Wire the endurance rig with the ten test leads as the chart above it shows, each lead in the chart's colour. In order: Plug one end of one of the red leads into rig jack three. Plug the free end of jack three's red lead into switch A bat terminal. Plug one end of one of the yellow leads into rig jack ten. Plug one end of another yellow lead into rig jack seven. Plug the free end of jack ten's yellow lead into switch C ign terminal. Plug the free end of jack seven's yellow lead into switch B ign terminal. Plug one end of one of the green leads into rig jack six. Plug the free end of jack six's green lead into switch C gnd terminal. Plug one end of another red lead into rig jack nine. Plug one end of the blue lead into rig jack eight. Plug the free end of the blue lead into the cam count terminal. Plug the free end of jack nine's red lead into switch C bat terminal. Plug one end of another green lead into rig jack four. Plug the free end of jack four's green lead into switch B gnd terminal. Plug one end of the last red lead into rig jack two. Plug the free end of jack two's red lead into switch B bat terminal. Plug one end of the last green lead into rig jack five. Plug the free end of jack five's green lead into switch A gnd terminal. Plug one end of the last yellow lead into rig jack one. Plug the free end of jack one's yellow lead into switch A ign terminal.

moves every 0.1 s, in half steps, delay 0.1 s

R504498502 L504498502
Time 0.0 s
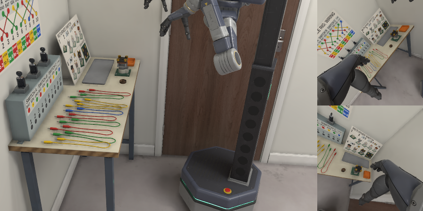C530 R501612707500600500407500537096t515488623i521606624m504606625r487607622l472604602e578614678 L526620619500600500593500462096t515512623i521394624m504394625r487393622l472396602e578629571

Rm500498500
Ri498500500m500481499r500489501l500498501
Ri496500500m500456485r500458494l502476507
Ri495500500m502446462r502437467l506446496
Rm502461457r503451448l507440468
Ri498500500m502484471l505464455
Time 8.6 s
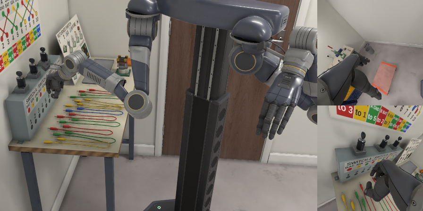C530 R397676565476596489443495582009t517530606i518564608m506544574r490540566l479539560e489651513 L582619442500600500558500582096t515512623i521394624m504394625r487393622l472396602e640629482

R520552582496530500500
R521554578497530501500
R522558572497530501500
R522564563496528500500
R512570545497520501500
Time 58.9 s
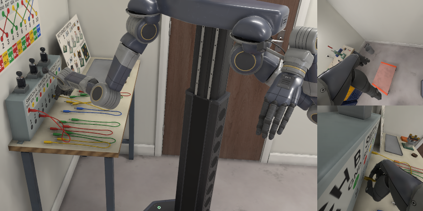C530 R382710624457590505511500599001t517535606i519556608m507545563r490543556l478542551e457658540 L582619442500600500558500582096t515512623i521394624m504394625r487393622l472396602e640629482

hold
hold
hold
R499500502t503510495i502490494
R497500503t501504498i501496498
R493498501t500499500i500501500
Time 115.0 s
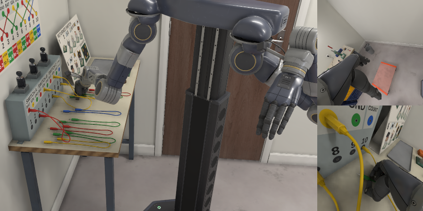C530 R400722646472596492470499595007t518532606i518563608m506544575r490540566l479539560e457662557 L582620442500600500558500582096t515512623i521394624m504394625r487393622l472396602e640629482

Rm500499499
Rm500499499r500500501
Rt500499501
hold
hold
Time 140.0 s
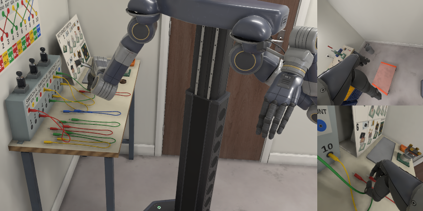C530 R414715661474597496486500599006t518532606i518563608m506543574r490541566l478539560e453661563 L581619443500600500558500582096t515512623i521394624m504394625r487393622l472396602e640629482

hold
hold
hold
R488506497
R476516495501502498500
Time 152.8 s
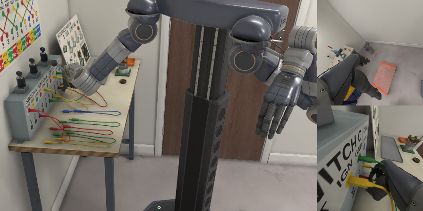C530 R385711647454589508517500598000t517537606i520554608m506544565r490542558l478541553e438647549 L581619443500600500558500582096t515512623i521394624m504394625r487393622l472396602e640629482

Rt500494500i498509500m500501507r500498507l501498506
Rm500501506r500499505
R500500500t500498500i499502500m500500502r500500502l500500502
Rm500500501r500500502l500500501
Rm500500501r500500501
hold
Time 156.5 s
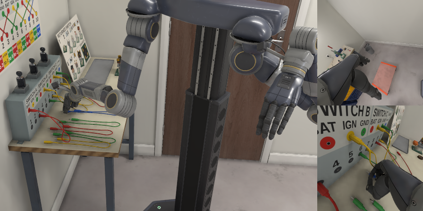C530 R397716599466594492478500598000t517540606i520550607m507544565r490541558l478542553e473655521 L582619442500600500558500582096t515512623i521394624m504394625r487393622l472396602e640629482

Rm500501498
Rr499501499
Rr499501499l500500499
hold
Rr500501499
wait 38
R505504509
R510506516t501507495i501494495m500500501r500499502l501499501
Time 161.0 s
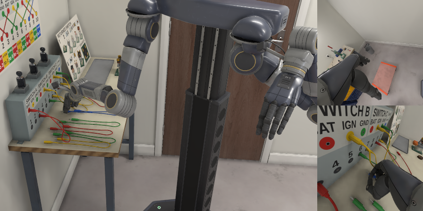C530 R397716600466594492478500598000t517540606i520550607m507545563r490543556l478542551e474656522 L581619442500600500558500582096t515512623i521394624m504394625r487393622l472396602e640629482

R514508522t500498500i499505499m500499506r500497503l501499503
R517508525t500490500i498514500m500499510r500498508l501497506
R517510525t500488501i498515501r500499505l500498504
R515512525i498511501m500499504r500500503
R510516518499500502500i499506500m499500502r500500502l500500502
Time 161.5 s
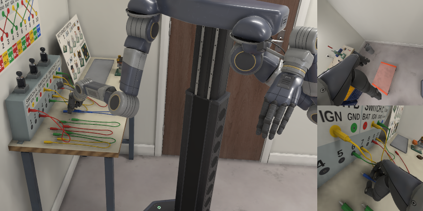C530 R401718606466594492478500598010t517529607i518565608m507544573r490540562l478539556e476659526 L582619442500600500558500582096t515512623i521394624m504394625r487393622l472396602e640629482

R506518511t500499500i499503500
R502516505r500500502
R500512504r500500502l501500502
R499508502
Ri500499500
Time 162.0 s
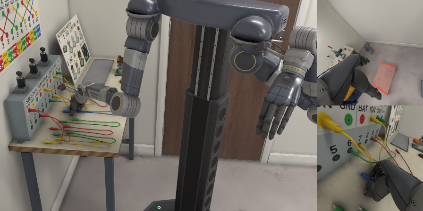C530 R402722607465593492478500598013t518528606i517568608m506544574r490540566l479539559e477661528 L582619442500600500558500582096t515512623i521394624m504394625r487393622l472396602e640629482

hold
Ri500498500m501500501
Rt500503500i500496500
Rt500504500i501495500m500500501
Ri501495500
Ri501495500
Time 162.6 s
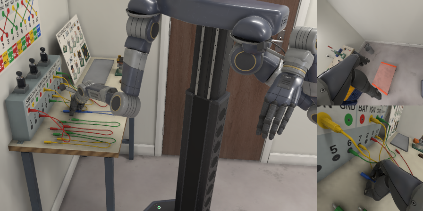C530 R402722607465593492478500598007t518531606i518564608m506544574r490540566l479539559e477660528 L582620442500600500558500582096t515512623i521394624m504394625r487393622l472396602e640629482

Rt500502500i501495500
Ri500495500
Rt500502500i500495500
Rt500503500i500494500
Rt500503500i501494499
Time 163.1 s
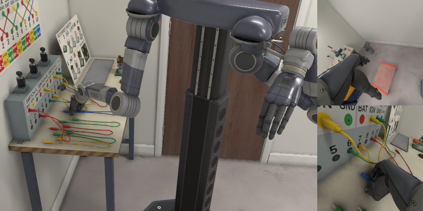C530 R401722607465593493478500598001t518534606i518558609m506543574r490540566l479539559e477660528 L582619442500600500558500582096t515512623i521394624m504394625r487393622l472396602e640629482

Rt500503500i500500499
Rt500499500i500499499
Rt500500499i500496498m500500499
Rt500503497i501493497m500500497r500500497l500500498
Rt500505497i501493497m500500497
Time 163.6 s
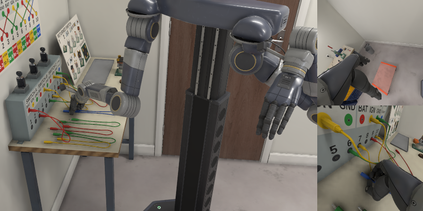C530 R401722607465593492478500598000t518536606i519555608m506543573r490540566l479539559e477661528 L582619442500600500558500582096t515512623i521394624m504394625r487393622l472396602e640629482

Ri501493497m500500497r500500497l501500497
Rm500500497r500500497
Rt501505498m500500497l501501498
Rm500500497r500500497l500500498
Rm500500497l500500498
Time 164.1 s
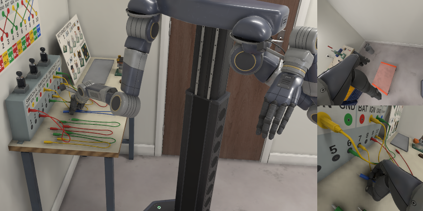C530 R401722607465593492478500598000t518537605i519553607m506543568r490540561l479540555e477661528 L582619442500600500558500582096t515512623i521394624m504394625r487393622l472396602e640629482

R503502499t501507497i502493496m500500497r500501497l500500498
R516500503t501509495i502490494m500500497l500501498
R534494507t501510495m500501498r500501498l500501498
R554480512500508500500t501507497i500493496m500501498r500501498
R562464518499514502500t501504498i500495498l500501499
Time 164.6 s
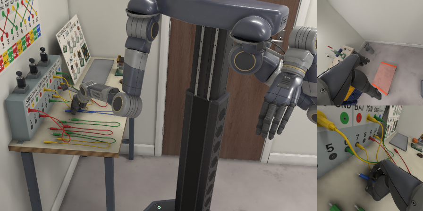C530 R407721608465593493479500598000t518537606i520552607m506544564r490541557l479541552e481660526 L581619442500600500558500582096t515512623i521394624m504394625r487393622l472396602e640629482

R546442525499516502500t500505498m500501499r499501499l500501499
R524430539499516502500t501507497i501494497r499501499
R516458567499516502500t501508496i501492496
R515496588499516502500i501493496r500501499
R491514582499516502500t501506497i501495497e491532573
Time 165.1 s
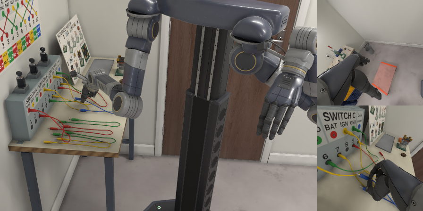C530 R416709620462592498494500600000t517537606i519552608m506545562r490542556l478542551e478662530 L582620442500600500558500582096t515512623i521394624m504394625r487393622l472396602e640629482

R461516561501516503500i501494497e478522563
R432514539501516503500t501507496i501493496e442502540
R410510523501516503500t501509496e404478518
R411502516501516503500t502510495i502491495e398464506
R423498513501516503500t502511494i502490494
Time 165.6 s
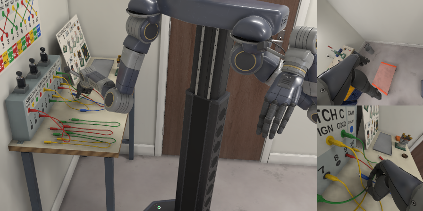C530 R401712633461592503509501600000t517537606i519552608m506545562r490543556l478542551e460661540 L582619442500600500558500582096t515512623i521394624m504394625r487393622l472396602e640629482

R450498508501514503500t502512493i503489493
R473498505503510503500t502511494i502491494
Rt502509495i502492495
Rt501506497i501495497
R500498500
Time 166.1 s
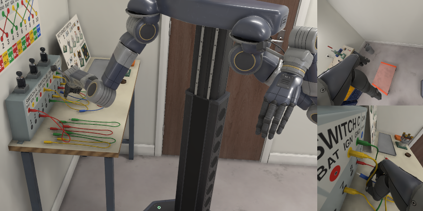C530 R391712635460591508519500598000t517537607i519551608m506545562r490543556l478542551e452657541 L581619442500600500558500582096t515512623i521394624m504394625r487393622l472396602e640629482

hold
hold
hold
R497506503499500502500
R493514506500500504500
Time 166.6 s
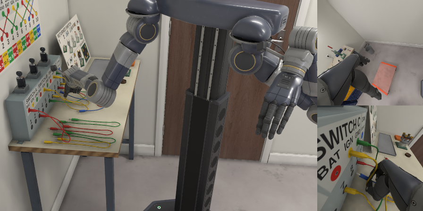C530 R391713635459591508518500598000t517537607i519551608m506545562r490543556l478542551e452656541 L581619442500600500558500582096t515512623i521394624m504394625r487393622l472396602e640629482

R491516505501498507500
R491514505501498507500
R489506504
R488502501
R488500501
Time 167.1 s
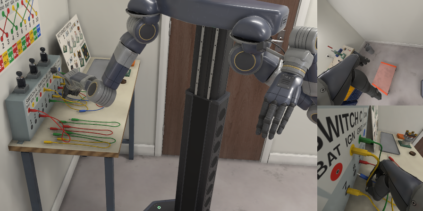C530 R388715635456589508517500598000t517537607i519551608m506545562r490543556l478542551e452657543 L581619442500600500558500582096t515512623i521394624m504394625r487393622l472396602e640629482

R490500502
R495496502
R497490503t501507496i501493496
R498486504t502508496
R497484503t502510495i502491495
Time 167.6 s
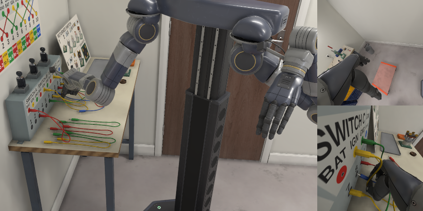C530 R387714636456589508518500598000t516537607i519552608m506545562r490543556l478542551e451656543 L582619442500600500558500582096t515512623i521394624m504394625r487393622l472396602e640629482

R496484500t503511494i502490494
R496484500t503512493i502489493
R495484502
R495486502
R495490502
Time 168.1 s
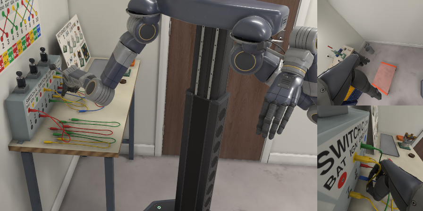C530 R387711636456589508518500598000t515537607i520552608m506545562r490543556l478542551e450656542 L582619442500600500558500582096t515512623i521394624m504394625r487393622l472396602e640629482

hold
hold
hold
R489496495
R482496492
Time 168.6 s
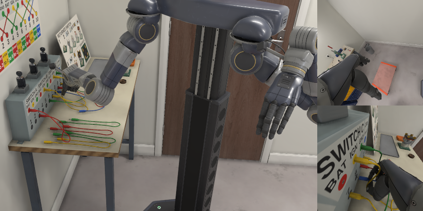C530 R387710636456589508518500598000t515537607i520552608m506545562r490543556l478542551e450656542 L582619442500600500558500582096t515512623i521394624m504394625r487393622l472396602e640629482

R477496492
R478496494
R474496495
R469498495
hold
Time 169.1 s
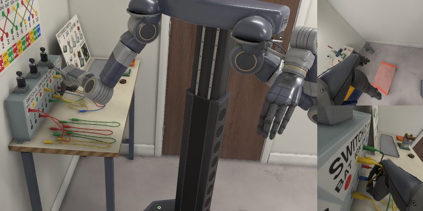C530 R385710636456590508519500598000t515537607i520552608m506545562r490543556l478542551e448654543 L582619442500600500558500582096t515512623i521394624m504394625r487393622l472396602e640629482

hold
R492496494
R502496495
R504496495
hold
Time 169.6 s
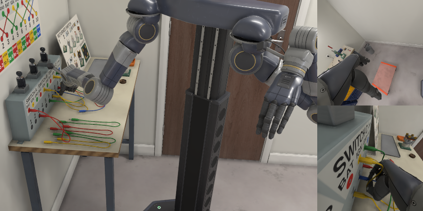C530 R385710635456589508518500598000t515537607i520552609m506545562r490543556l478542551e450655542 L581619443500600500558500582096t515512623i521394624m504394625r487393622l472396602e640629482

hold
hold
R502498501
hold
R503498499
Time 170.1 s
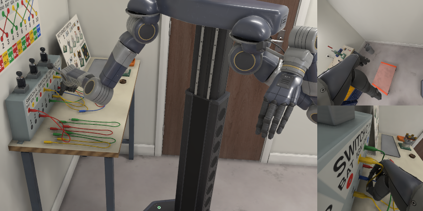C530 R385710635456589508518500598000t516537607i520552609m506545562r490543556l478542551e450655542 L581619443500600500558500582096t515512623i521394624m504394625r487393622l472396602e640629482

hold
R502500501
hold
R502498501
hold
Rt503512493
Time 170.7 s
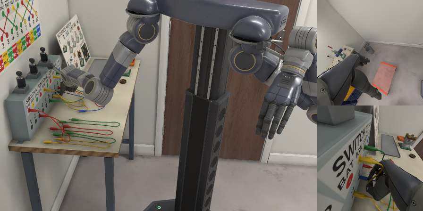C530 R385710636456589508518500598000t516537607i520552609m506545562r490543556l478542551e450655542 L581619442500600500558500582096t515512623i521394624m504394625r487393622l472396602e640629482

R501498498t503508495i501493494m500499503r500499502l500499501
R499496497t502500498i500503497m500499506r500499503l501498506
Rt502495500i499508499m500499510r500498506l500499506
Ri498509499m500500506l500499504
R502500501i497507501m500500505
Ri499502500r500500502l501500502
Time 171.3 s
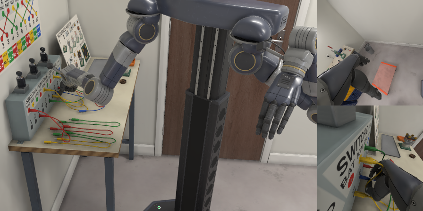C530 R385710635456589508518500598004t518533607i519561608m506544572r490541562l478540557e450655542 L581619442500600500558500582096t515512623i521394624m504394625r487393622l472396602e640629482

Rr500500502
Ri500499500r500500502
R504500502r500500502l500500501
Rr500500502
R509496500
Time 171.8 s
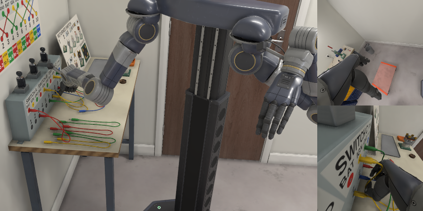C530 R385710635456589508517500598006t518532607i518562608m506544574r490541565l478540559e450655542 L581619442500600500558500582096t515512623i521394624m504394625r487393622l472396602e640629482

R517490501
R523480502l501499500
R522476499
R515484500
R506494501
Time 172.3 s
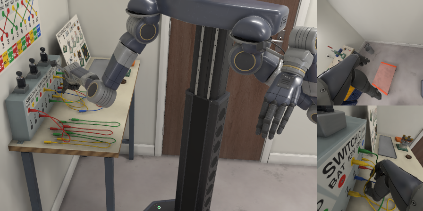C530 R390706635455589508518500598006t518532607i518562608m506544574r490540566l479539559e453657540 L581619442500600500558500582096t515512623i521394624m504394625r487393622l472396602e640629482

hold
hold
R513480501500498500500
R524454500500494500500
R528434491499490497500
R530432478500486496500
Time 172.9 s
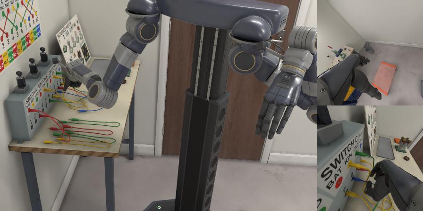C530 R393699634456589507515500599006t518532607i518562608m506544574r490540566l479539559e456658539 L581619442500600500558500582096t515512623i521394624m504394625r487393622l472396602e640629482

R544474461500484496500
R558522445500484496500e592528472
R565540440500484496500e585510453
R567544440500484496500e572492443
R565550440498484495500e564482441
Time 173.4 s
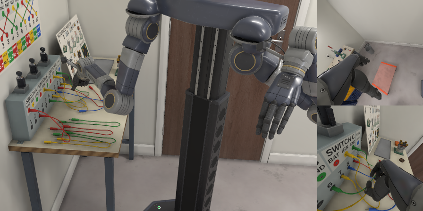C530 R407698621459591501500499600006t518532607i518562608m506544574r490540566l479539559e476661528 L582619442500600500558500582096t515512623i521394624m504394625r487393622l472396602e640629482

R562556442498482495500
R546560462498482495500
R526560481501484494500
R511548494501484494500
R502530501498486495500
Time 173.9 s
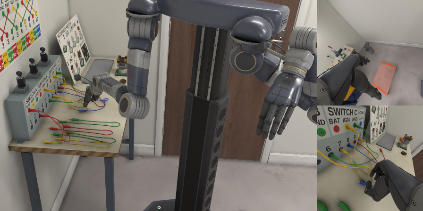C530 R420714609463593495484499599006t518532607i518562608m506544574r490540566l479539559e487659523 L582620442500600500558500582096t515512623i521394624m504394625r487393622l472396602e640629482

R499514502499492497500
hold
R500500500
R499500502498500499500
R499500502
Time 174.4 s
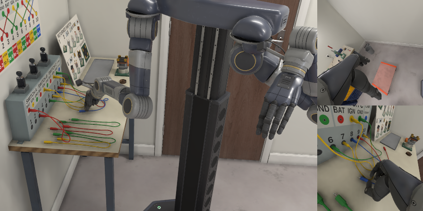C530 R420716609465593493479500598006t518532607i518562608m506544574r490540566l479539559e489660525 L582619442500600500558500582096t515512623i521394624m504394625r487393622l472396602e640629482

hold
R501502503500498500500t500501499
R501512503500492500500t500501500
R500522504500484500500
R500526504500480500500e511512520
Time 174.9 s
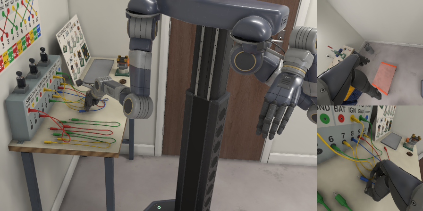C530 R420718609466593491474500597005t518533606i518562608m506544574r490540566l479539559e491662527 L582619442500600500558500582096t515512623i521394624m504394625r487393622l472396602e640629482

R500524504500482500500e500508513
R498518504500488500500e497504507
R499512502e495500502
Re496500498
R500508500
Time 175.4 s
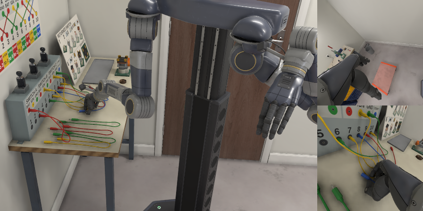C530 R420722610467593487464500593004t518533606i518562608m506544574r490540566l479539559e490663529 L582619442500600500558500582096t515512623i521394624m504394625r487393622l472396602e640629482

Rt499499500i500499500
hold
Rt499503500i501496500
Rt499504501i500496501
Ri500496501
Ri500495500
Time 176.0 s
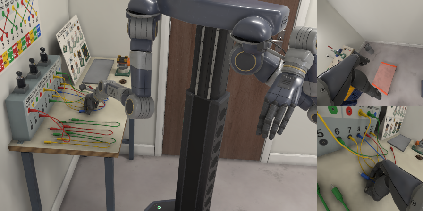C530 R420722610467593487464500593001t518535606i518558608m506544574r490540566l479539559e490663529 L582620442500600500558500582096t515512623i521394624m504394625r487393622l472396602e640629482

Rt499497500
Ri500495500
Ri500495500
Ri501495500
Ri501495499
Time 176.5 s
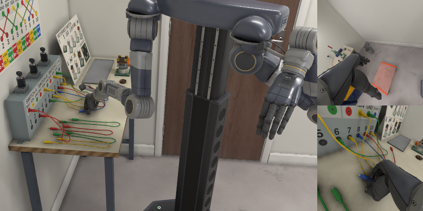C530 R420722610467593488464499593000t518534606i519553608m506544574r490540566l479539559e490663529 L582619442500600500558500582096t515512623i521394624m504394625r487393622l472396602e640629482

Rt500501500i500499499
Rt500504499i500497498m500500499r500500499l500501499
Rt500506498i501495497m500500497r500500497l500500497
Rt500506498l501500497
Ri501494497m500500497r500500497l501500497
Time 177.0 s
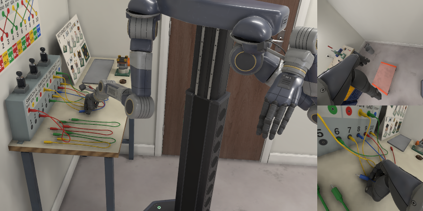C530 R420722610467593487464500593000t518535605i519552607m507544572r490540564l479539557e490663529 L582620442500600500558500582096t515512623i521394624m504394625r487393622l472396602e640629482

Rt500506498m500500497r500500497
Rm500500497l500500498
Rm500500497r500500497l500500498
R500504500
R500490500m500500497r500501497l500501498e489494491
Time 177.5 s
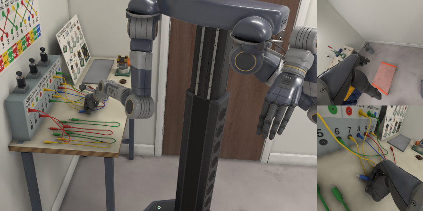C530 R420722610467593487464500593000t518536605i519552607m507544567r490540559l479539554e490663529 L582620442500600500558500582096t515512623i521394624m504394625r487393622l472396602e640629482

R499472502e477490483
R492448514499510502500t500505498i501494497m500500497
R485432528500518504500t501503499i501496498m500501498r500501499l500501499
R476430548500522504500m500501500r499501500l500501500
R468436565498524504500m500500502r500501501l500500501
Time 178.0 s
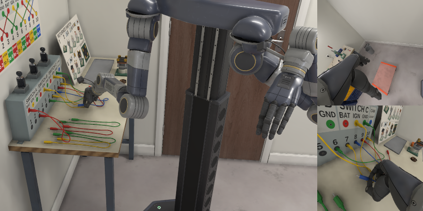C530 R417710614464593490472499596000t518535606i519552608m507545563r490541557l478541552e482662529 L582619442500600500558500582096t515512623i521394624m504394625r487393622l472396602e640629482

R468444569498524504500t500503499
R468450565500522504500m500499502r500500501
R471454559501520503500e466512555
R472456556501520503500l501500501
R470454557500520504500r500500501e417484523
